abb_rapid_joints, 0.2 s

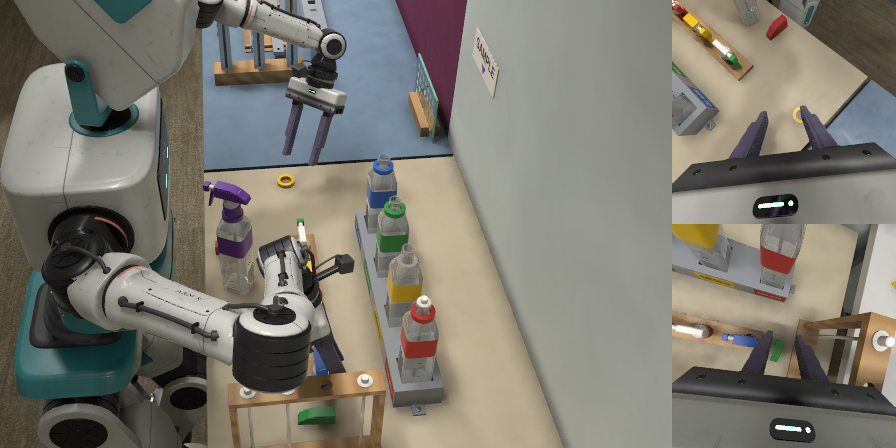R joints 106 42 -125 132 62 -72 90, 402 -197 132, 33 -11 -94, 7 -99 15, 42. L joints 93 63 -120 67 125 -84 -135, 401 431 96, -30 -37 -88, -77 64 -1, 60. Torso joints 345. Base. Camera 268 -1012 1241, 11 72 -68, 99 -13 2
T_ROB_R: MoveAbsJ [106.2,42.0,-124.8,131.8,62.1,-71.7,89.9], vmax, fine, tool0;
T_ROB_R: g_MoveTo 42.1;
T_ROB_L: MoveAbsJ [92.6,63.3,-120.4,67.1,125.0,-83.9,-135.1], vmax, fine, tool0;
T_ROB_L: g_MoveTo 60.5;
Set_torso [345.5];
Set_base [0.0,0.0,0.0];

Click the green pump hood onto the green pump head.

T_ROB_R: MoveAbsJ [98.6,42.2,-126.3,133.9,51.0,-74.1,95.3], vmax, fine, tool0;
T_ROB_L: MoveAbsJ [88.8,65.3,-120.9,68.6,122.9,-81.2,-140.9], vmax, fine, tool0;
Set_torso [348.2];
Set_base [-0.1,0.0,0.0];
